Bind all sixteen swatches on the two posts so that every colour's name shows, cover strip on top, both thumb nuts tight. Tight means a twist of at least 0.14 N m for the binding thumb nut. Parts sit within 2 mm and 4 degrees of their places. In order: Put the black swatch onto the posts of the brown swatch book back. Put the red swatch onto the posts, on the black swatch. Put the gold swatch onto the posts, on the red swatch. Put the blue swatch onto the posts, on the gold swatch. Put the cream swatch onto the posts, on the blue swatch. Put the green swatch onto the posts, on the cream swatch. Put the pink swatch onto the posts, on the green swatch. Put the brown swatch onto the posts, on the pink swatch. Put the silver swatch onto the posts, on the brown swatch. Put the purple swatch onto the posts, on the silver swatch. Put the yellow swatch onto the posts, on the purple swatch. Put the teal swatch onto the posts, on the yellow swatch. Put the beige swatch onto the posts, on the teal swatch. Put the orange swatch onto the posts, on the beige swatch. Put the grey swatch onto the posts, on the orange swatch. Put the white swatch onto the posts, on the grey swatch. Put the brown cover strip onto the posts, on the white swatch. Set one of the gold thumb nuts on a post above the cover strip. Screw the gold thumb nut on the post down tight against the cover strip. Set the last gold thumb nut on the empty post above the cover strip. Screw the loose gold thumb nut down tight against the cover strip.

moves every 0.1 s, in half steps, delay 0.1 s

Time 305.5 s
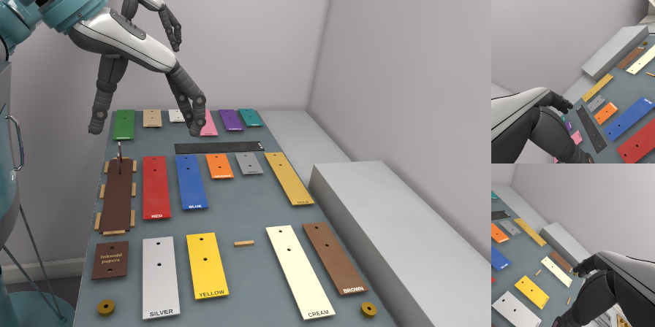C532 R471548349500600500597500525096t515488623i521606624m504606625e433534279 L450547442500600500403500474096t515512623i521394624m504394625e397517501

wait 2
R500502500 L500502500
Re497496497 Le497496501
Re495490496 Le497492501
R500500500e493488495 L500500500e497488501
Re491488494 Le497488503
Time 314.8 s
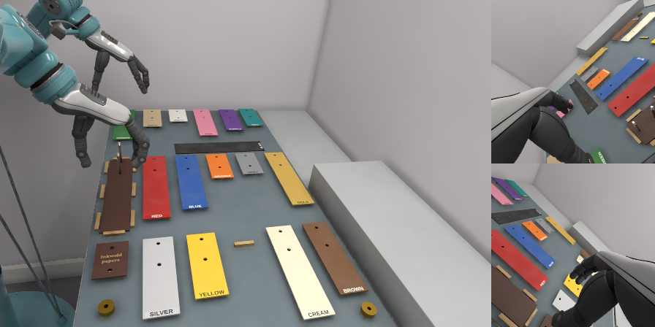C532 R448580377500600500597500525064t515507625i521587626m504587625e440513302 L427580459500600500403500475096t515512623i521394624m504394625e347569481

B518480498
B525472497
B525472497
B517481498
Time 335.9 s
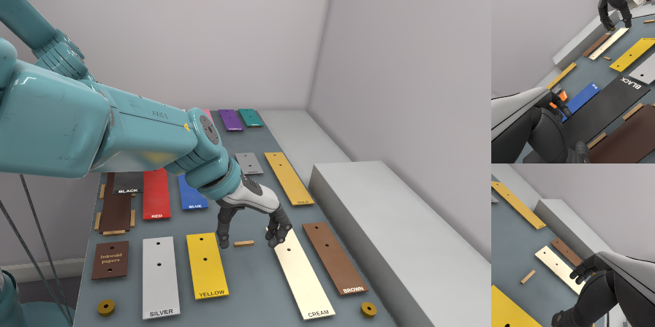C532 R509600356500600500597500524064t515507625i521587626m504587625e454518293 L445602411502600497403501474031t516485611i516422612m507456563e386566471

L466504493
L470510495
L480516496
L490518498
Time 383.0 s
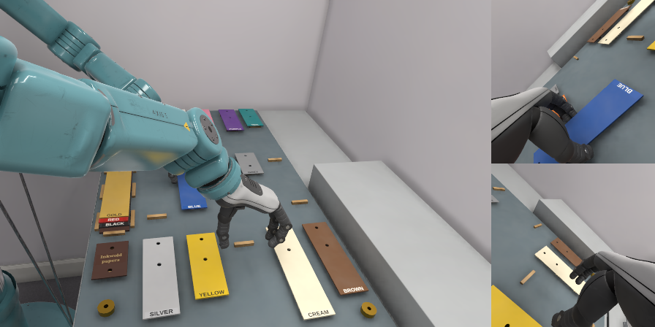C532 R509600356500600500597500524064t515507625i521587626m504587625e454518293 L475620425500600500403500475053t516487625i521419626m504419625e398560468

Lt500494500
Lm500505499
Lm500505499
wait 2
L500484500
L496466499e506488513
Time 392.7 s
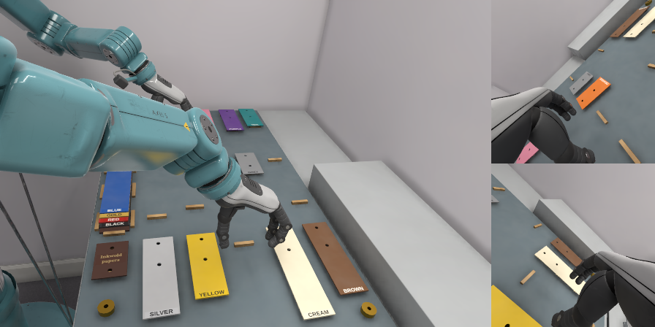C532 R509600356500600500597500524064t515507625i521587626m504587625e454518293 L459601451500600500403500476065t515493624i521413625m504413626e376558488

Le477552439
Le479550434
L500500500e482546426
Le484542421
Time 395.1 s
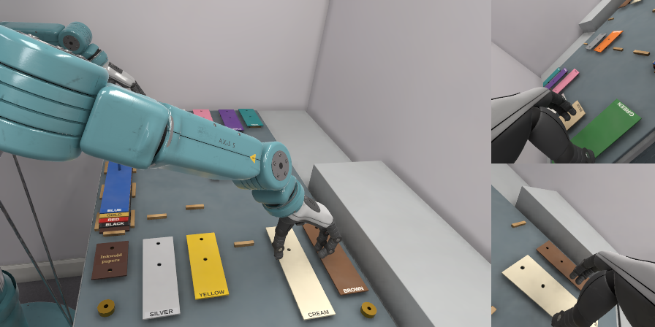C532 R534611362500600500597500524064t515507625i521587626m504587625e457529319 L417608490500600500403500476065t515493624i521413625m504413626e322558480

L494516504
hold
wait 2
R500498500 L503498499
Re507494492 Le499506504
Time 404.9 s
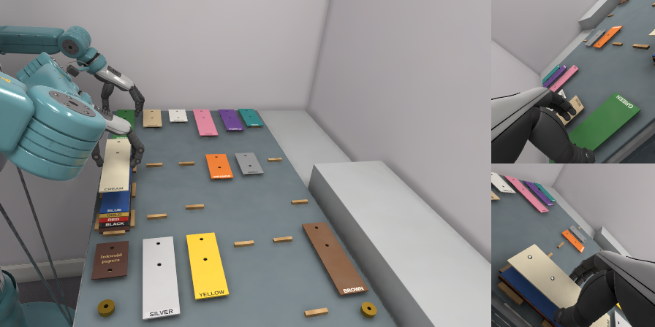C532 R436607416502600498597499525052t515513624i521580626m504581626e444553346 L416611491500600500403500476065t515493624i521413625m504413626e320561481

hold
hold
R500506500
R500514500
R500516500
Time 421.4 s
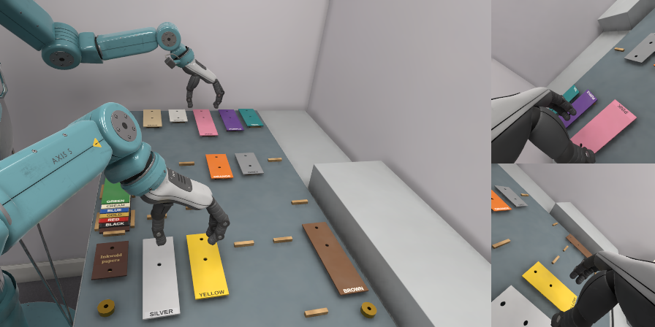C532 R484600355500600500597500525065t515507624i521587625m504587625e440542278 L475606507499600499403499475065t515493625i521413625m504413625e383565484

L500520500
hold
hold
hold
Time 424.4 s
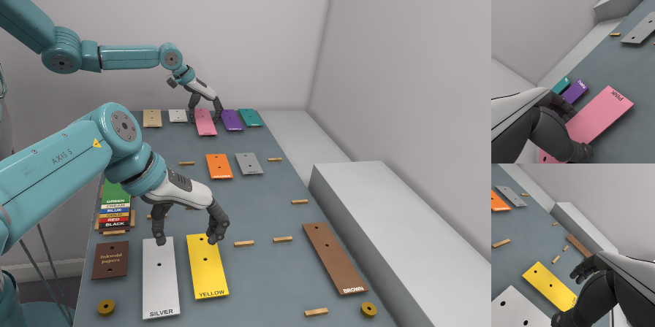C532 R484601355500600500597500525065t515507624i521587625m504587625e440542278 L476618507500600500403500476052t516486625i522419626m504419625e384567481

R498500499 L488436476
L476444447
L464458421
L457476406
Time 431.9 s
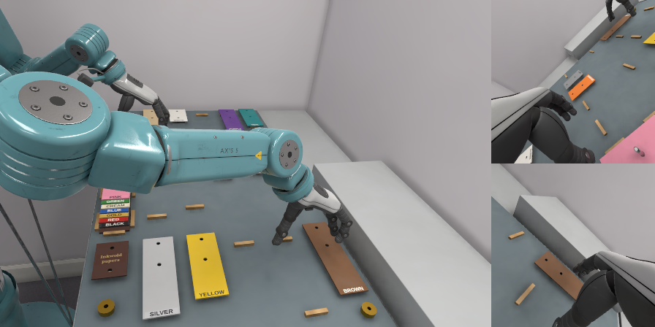C532 R537608368500600501597500525096t515488623i521606624m504606625e456540322 L445599445499600499403499475065t515493624i522414626m504413626e361581465

R500500500 L538500599
L537500598
L537498598
L538500599
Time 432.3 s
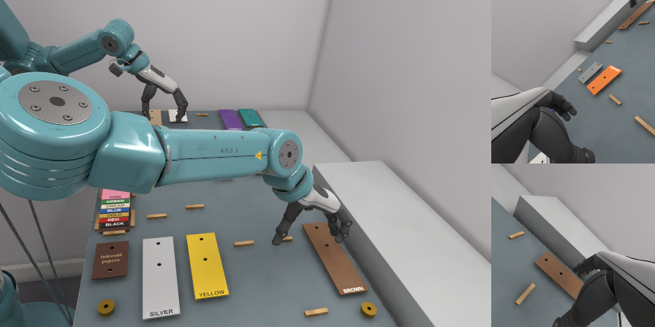C532 R537608368500600500597500525096t515488623i521606624m504606625e456540322 L453599466499600499403499475065t515493624i522414626m504413626e363576475

L538500599501500498500
L537500596
L537500596
L536500594
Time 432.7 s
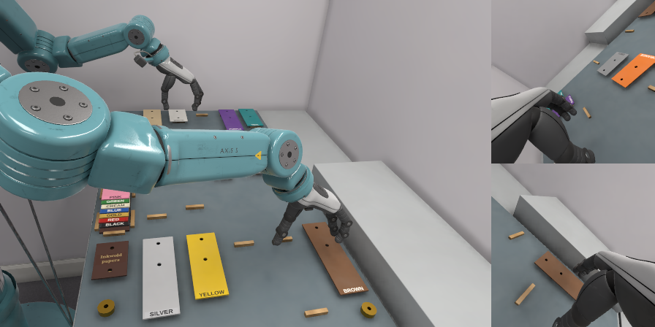C532 R537608368500600500597500525096t515488623i521606624m504606625e456540322 L462599487499600499403499475065t515493624i522414626m504413626e368571483

L534500589
L528498576503500499500
L522500560
L514506540
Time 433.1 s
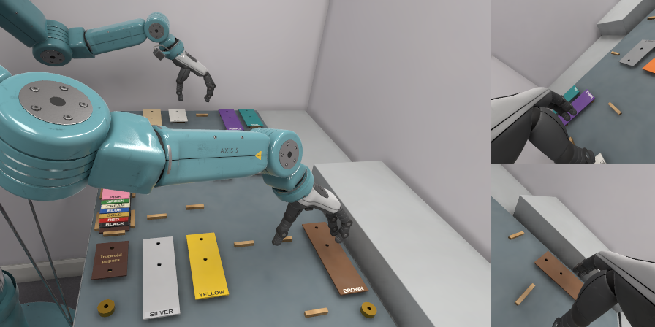C532 R537608368500600500597500525096t515488623i521606624m504606625e456540322 L468599505500600500403499475065t515493624i522414626m504413626e375565488

L509510525
L505508510
hold
hold
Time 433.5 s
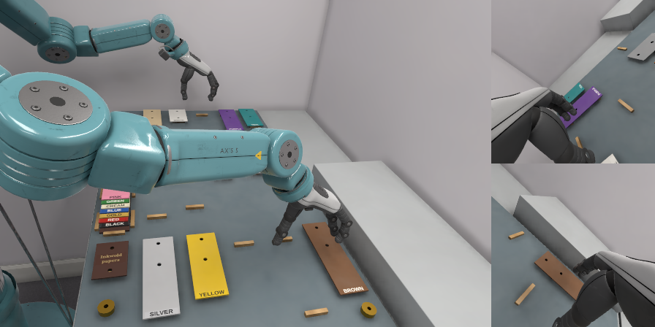C532 R537608368500600500597500525096t515488623i521606624m504606625e456540322 L470601510500600500403500475065t515493624i522414626m504413626e377563489

hold
L500498500
R500498500
Re506506490 L502498501e502508507
Re509514482 Le503516510
Re511520477 Le502524512
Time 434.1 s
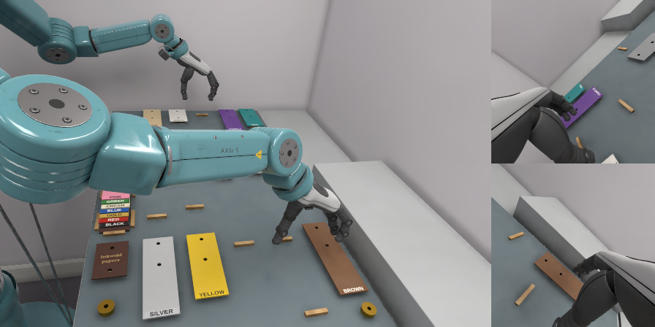C532 R537608368500600500597500525096t515488623i521606624m504606625e456541321 L470601510500600500403500475065t515493624i522414626m504413626e377564489

R502496501e511520477 L500496500e502524512
Re511524477 Le504528512
Re513524477 Le506530513
Re514526475 Le508532514
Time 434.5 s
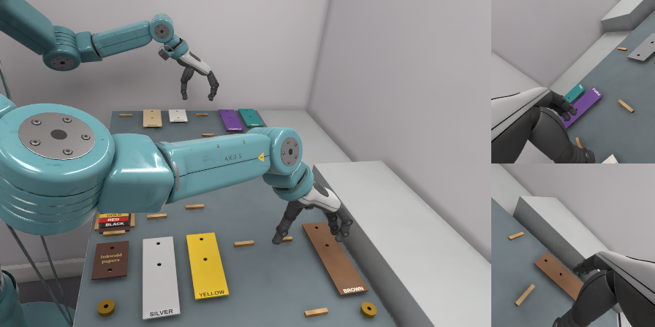C532 R537607368500600500597500525096t515488623i521606624m504606625e459545316 L470600510500600500403500475065t515493624i522414626m504413626e378569491

Re513526477 Le508532514
Re514528480 Le509530514
Re514526482 Le509530514
Re513526484 Le510528513
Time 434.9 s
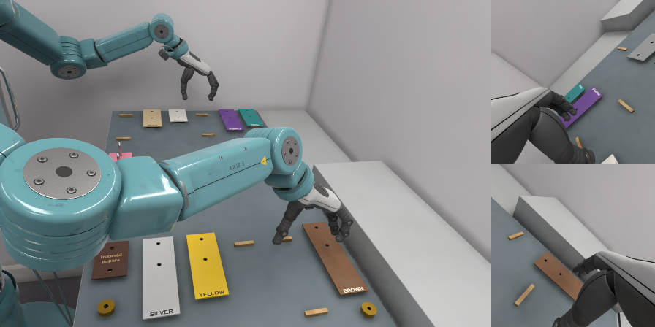C532 R537607368500600500597500525096t515488623i521606624m504606625e461551311 L470600510500600500403500475065t515493624i522414626m504413626e379576494

R501500498e511522487 Le510526513
R500502500e511520489 L500502500e509522510
R500502500e509516493 Le507518509
Re506514496 Le506514507
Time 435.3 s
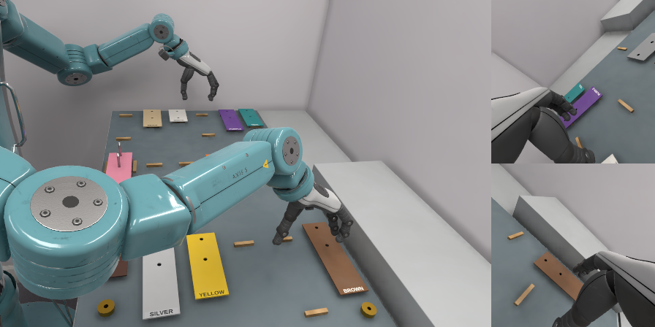C532 R538608368500600501597500525096t515488623i521606624m504606625e464556308 L470600510500600500403500475065t515493624i522414626m504413626e381582497

L500502500
hold
hold
hold
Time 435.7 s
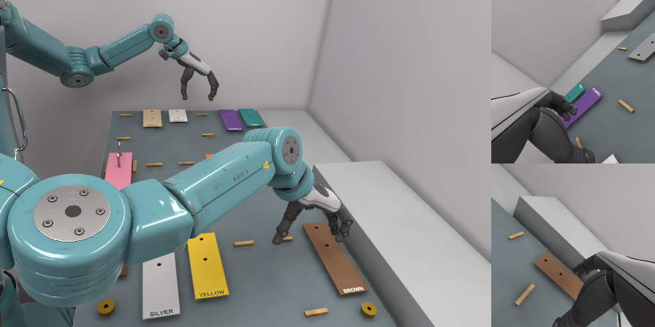C532 R538607368500600501597500525096t515488623i521606624m504606625e465558307 L470600510500600500403500475065t515493624i522414626m504413626e382583498

hold
hold
R512498503499500504500
R528494507498500506500
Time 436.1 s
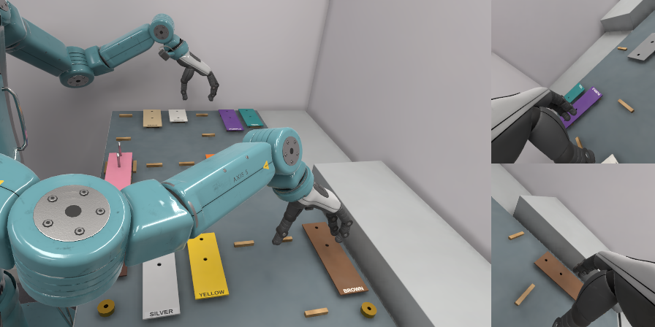C532 R538608368500600500597500525096t515488623i521606624m504606625e465558307 L470601510500600500403500475065t515493624i522414626m504413626e382583498

R541494512497500507500
R545500511497500507500
R531508508498500506500
R516516504
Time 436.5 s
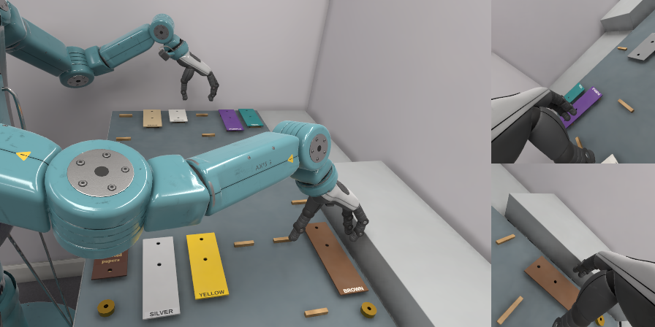C532 R546607370494600499597506525096t515488623i521606624m504606625e467555319 L470601510500600500403500475065t515493624i522414626m504413626e382583498

R506512500
hold
hold
hold
R501502498
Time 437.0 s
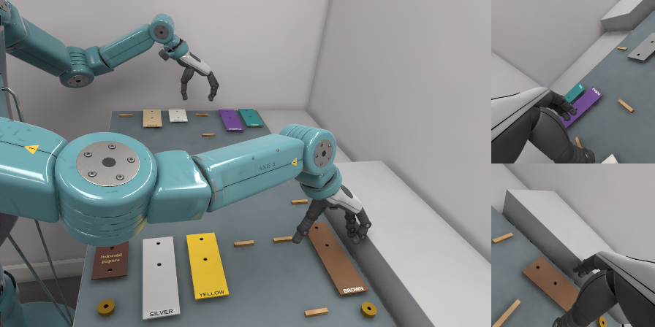C532 R547609370493600498597507525096t515488623i521606624m504606625e467555323 L470601510500600500403500475065t515493624i522414626m504413626e382583498

R501506498
R500510500
R499512502
R500512500
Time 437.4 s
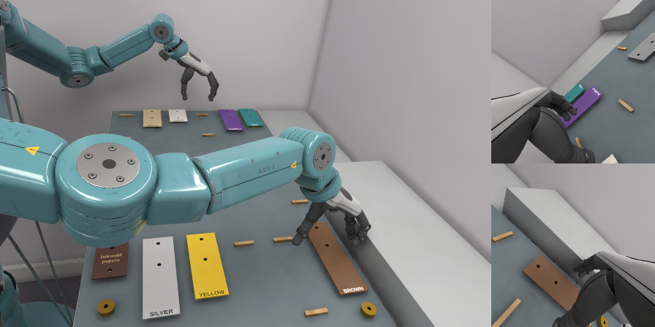C532 R547610370494600498597507525096t515488623i521606624m504606625e467556323 L470601510500600500403500475065t515493624i522414626m504413626e382583498

R500512500
R500512500
R502512501
R500512500
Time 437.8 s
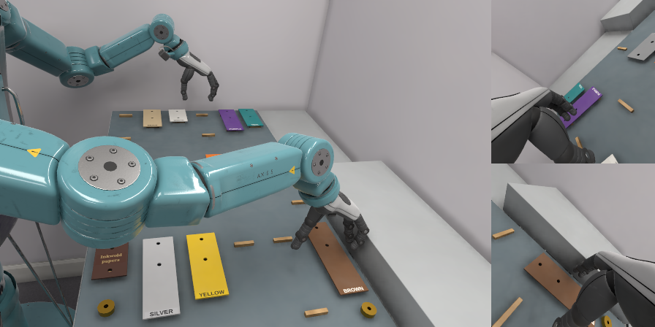C532 R547613370494600498597507525096t515488623i521606624m504606625e467557324 L470601510500600500403500475065t515493624i522414626m504413626e382583498

R500512500
R500510500
R500510500
R500512500
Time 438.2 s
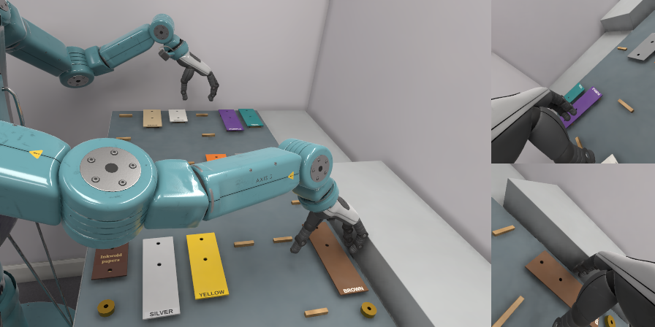C532 R547615370493600498597507525096t515488623i521606624m504606625e467558325 L470601510500600500403500475065t515493624i522414626m504413626e382583498

R500512500
R500512500
R500508500
hold
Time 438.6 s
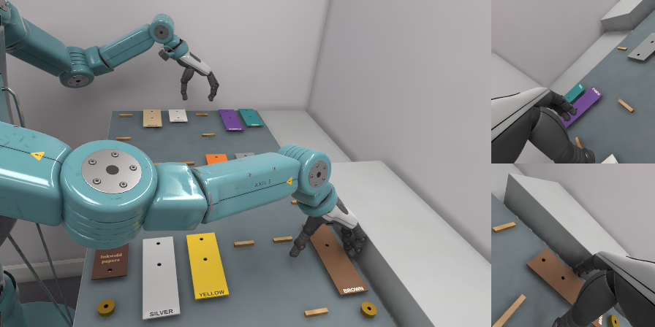C532 R547618370494600498597507525096t515488623i521606624m504606625e466559325 L470601510500600500403500475065t515493624i522414626m504413626e382583498

hold
R494500498
R488500497
R486502497
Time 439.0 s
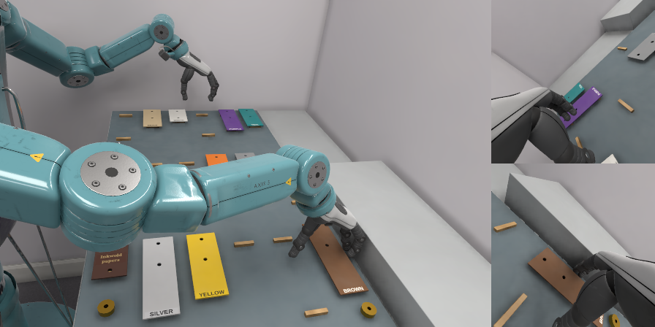C532 R546618370494600498597507525096t515488623i522606624m504606625e466559325 L470601510500600500403500475065t515493624i522414626m504413626e382583498

R487500495
R489500496
R488498497
R492490499
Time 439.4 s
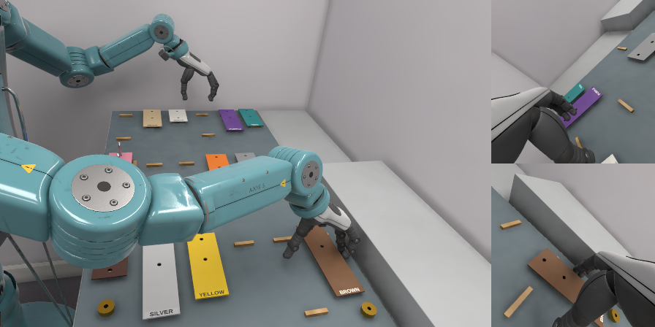C532 R544618369494600498597507525096t515488623i521606624m504606625e466560320 L470601510500600500403500475065t515493624i522414626m504413626e382583498

R496482499
R500476500
R500478500
R500486500
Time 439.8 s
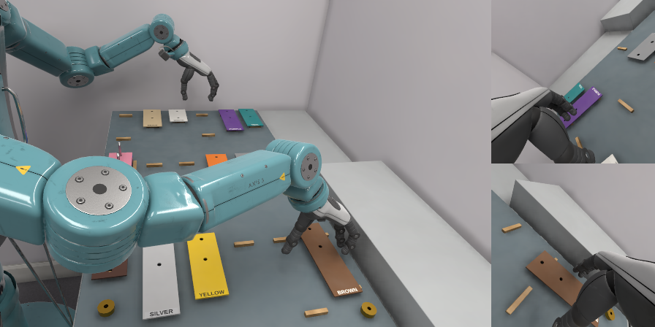C532 R543614369494600498597507525096t515488623i521606624m504606625e466559318 L470601510500600500403500475065t515493624i522414626m504413626e382583498

hold
hold
R502490501t500507501i500497501m500497500
R506480502t500513501i500492501m500491500
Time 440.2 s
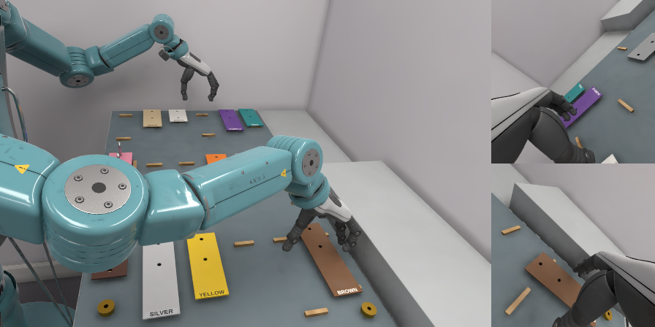C532 R543613369494600498597507525096t515488623i521606624m504606625e466559317 L470601510500600500403500475065t515493624i522414626m504413626e382583498

R517486505501500496500t500515501i500489501m500487500
R528498505502500490500t500512500i500488500m500488500
R529504503502502490500t500506500i500490500m500489500
R521504502502500494500t500503500i500496500m500495500
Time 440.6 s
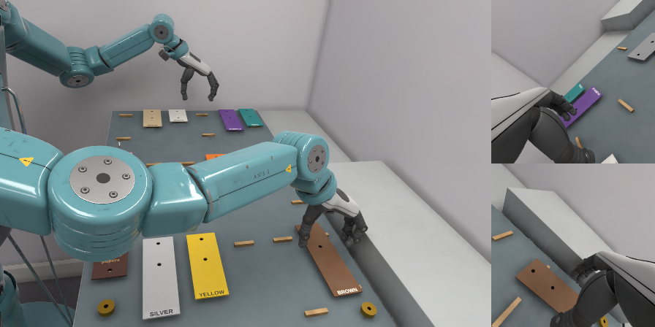C532 R547611370498600499597502524072t515505624i521591626m504592625e467558320 L470601510500600500403500475065t515493624i522414626m504413626e382583498

R512502503501500496500t500503500m500500501
Rt500501500i500498500m500498500
R500500500i500498500m500498500
hold
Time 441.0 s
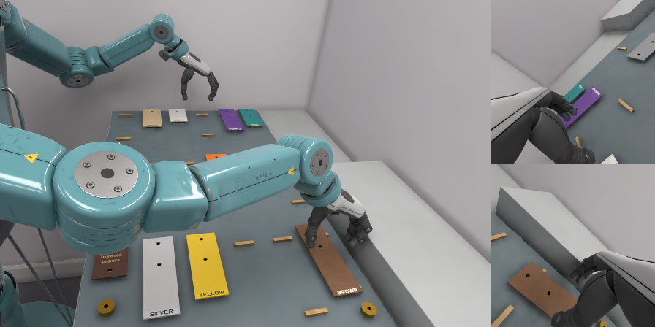C532 R550611370500600500597500524066t515507624i521588626m504588625e467558322 L470601510500600500403500475065t515493624i522414626m504413626e382583498

hold
R500504500
R500510500500498500500
R498512499
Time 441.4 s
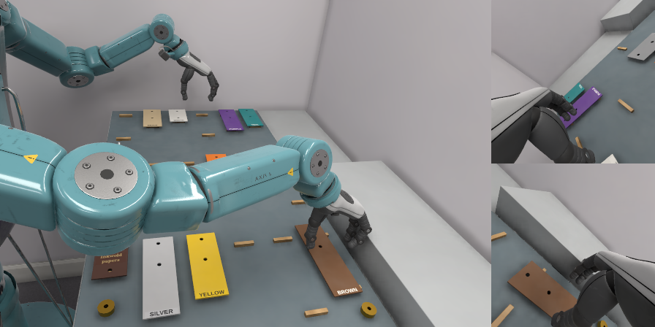C532 R549612370500600500597500524065t515507624i521587626m504587625e467558322 L470601510500600500403500475065t515493624i522414626m504413626e382583498

R498512499500498500500
R498512499
R500512500500498500500
R500512500
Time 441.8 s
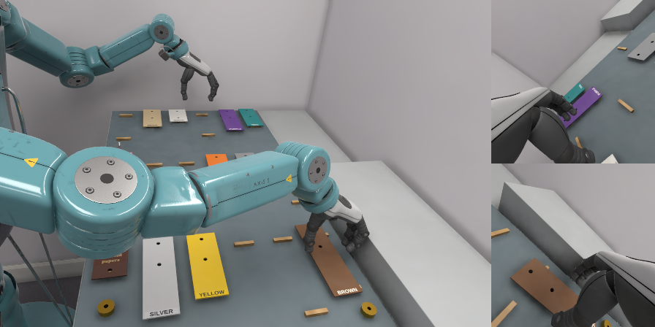C532 R549614370500600500597500526065t515507624i521587626m504587625e466559322 L470601510500600500403500475065t515493624i522414626m504413626e382583498

R498512499
R498512499
R501510498500498500500
R500510500e503500499
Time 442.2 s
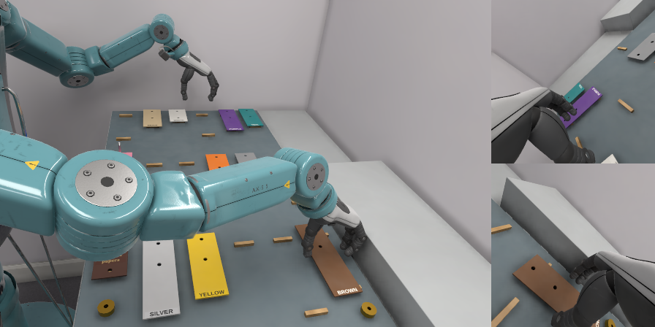C532 R549617370500600500596500526065t515507624i521587626m504587625e466560322 L470601510500600500403500475065t515493624i522414626m504413626e382583498

R500512500
R501512498
R500510500
R500508500
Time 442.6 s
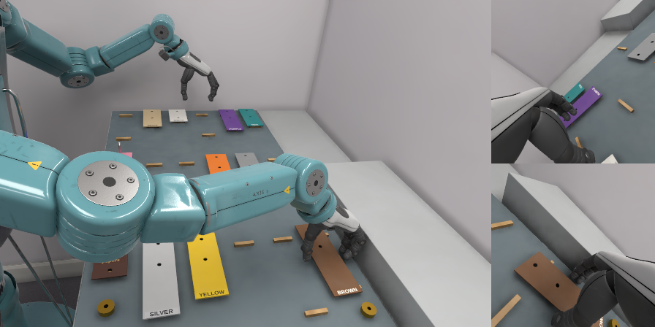C532 R549619369500600500596500527065t515507624i521587626m504587625e466561322 L470601510500600500403500475065t515493624i522414626m504413626e382584498

hold
R500502500
hold
Rt500501500m500501500
Rt501509500i500494500m500496500
Rm500495500
Rt501507500i500494500
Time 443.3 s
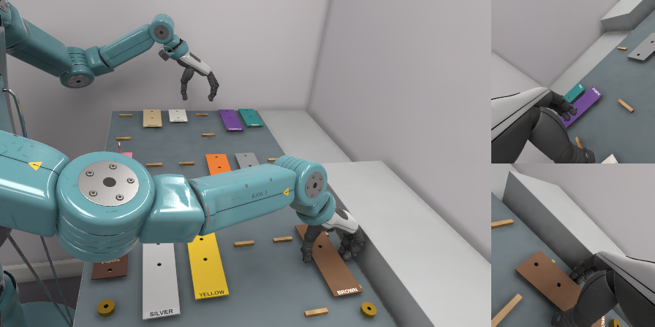C532 R549620370500600500596500527062t515510624i521585626m504587625e466561323 L470601510500600500403500475065t515493624i522414626m504413626e382584498

Rt501505500i500494500
Rt501506500
Rt501508500
Rm500498500
Rm500497500
hold
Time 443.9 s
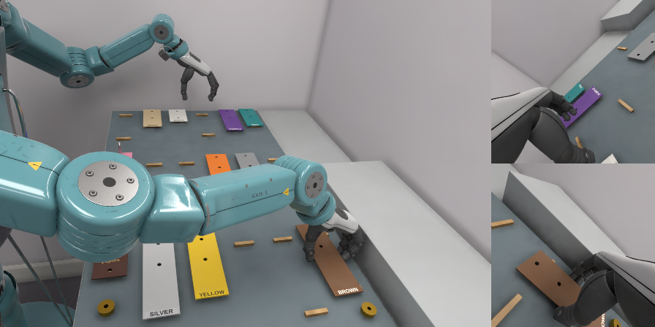C532 R549620370500600500596500527052t516515625i521582626m504583626e466561323 L470601510500600500403500475065t515493624i522414626m504413626e382584498

hold
R500488500
R497474501
R491458505
R479454511
R459464518
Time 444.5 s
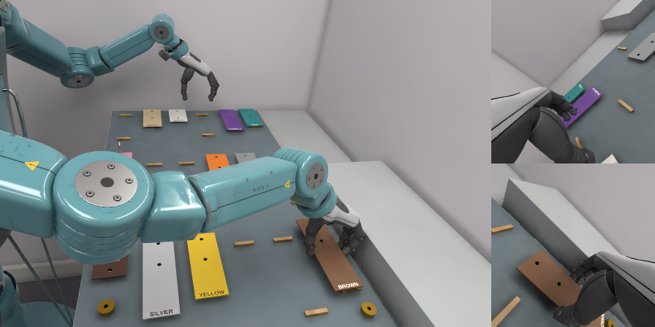C532 R548615370500600500596500527052t517515625i521582626m504582626e466559320 L470601510500600500403500475065t515493624i522414626m504413626e382584498

R443480525
R441492524
R451496521e497500480
R464498516
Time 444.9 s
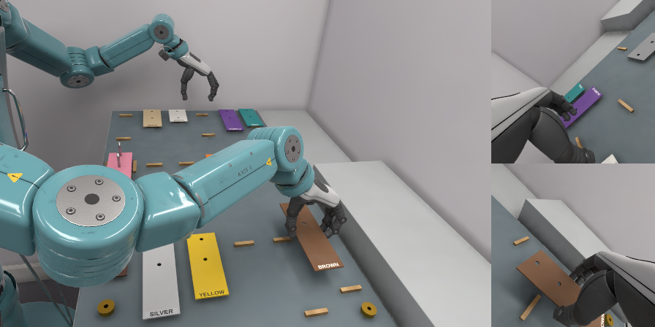C532 R538610375500600500596500527052t517515625i521582626m504582626e466560313 L470601510500600500403500475065t515493624i522414626m504413626e382584498

R476498512
R487500506
R495500502
hold
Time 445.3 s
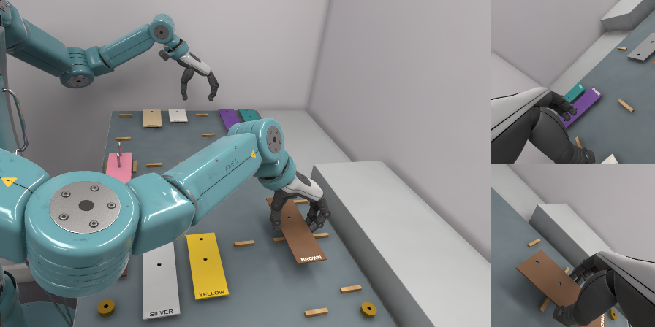C532 R532609377500600500596500527052t517515625i521582626m504582626e465560311 L470601510500600500403500475065t515493624i522414626m504413626e382584498

hold
R500502500
hold
Re499494504 L500502500e497494497
Re495488507 Le496490494
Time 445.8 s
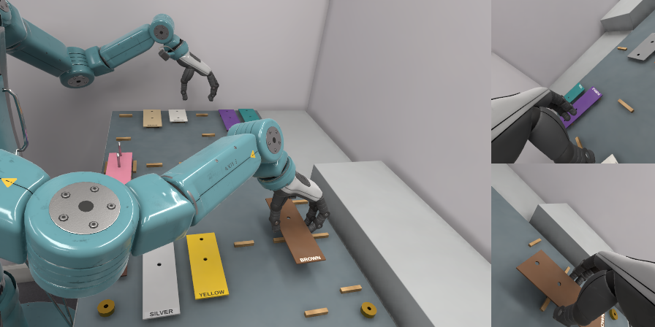C532 R532610377500600500596500527052t517515625i521582626m504582626e465560311 L470601510500600500403500475065t515493624i522414626m504413626e382584498

R500502500e493486508 Le493484491
Re490484509 Le493482491
Re489480513 Le491478490
Re488478515 Le492476488
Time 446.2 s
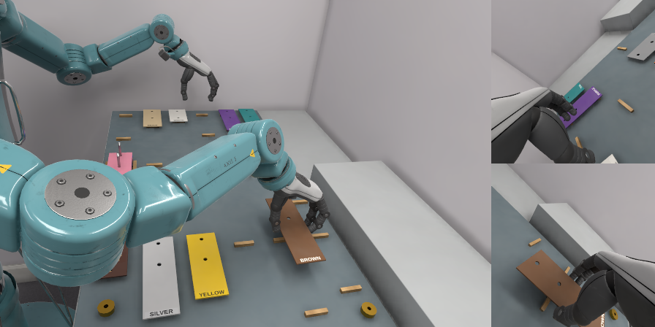C532 R532610377500600500596500527052t517515625i521582626m504582626e464557312 L470601510500600500403500475065t515493624i522414626m504413626e381581496

Re485476516 L500502500e490472487
Re485474518 Le491470486
Re484472519 Le491468486
Re485472522 Le491468486
